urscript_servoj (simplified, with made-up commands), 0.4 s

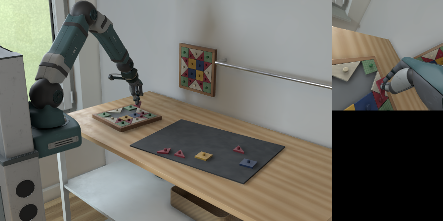R joints -22 36 104 4 -10, 610 231 72, 3 -10 -99, 87 50 -2, 0, tips 15 38 125, 16 56 126, 7 44 69. Torso joints 572. Base. Camera -488 -1322 710, 60 73 -34, 77 -64 0
servoj([-0.3826, 0.6265, 1.8114, 0.0690, -0.1704])
rq_move(255)
set_thumb([0.015, 0.038, 0.125])
set_index([0.016, 0.056, 0.126])
set_middle([0.007, 0.044, 0.069])
set_torso([0.572])
set_base([0.000, 0.000, 0.0000])

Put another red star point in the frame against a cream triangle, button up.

servoj([-0.4355, 0.6559, 1.7999, 0.0520, -0.1714])
set_thumb([0.016, 0.042, 0.124])
set_index([0.017, 0.052, 0.125])
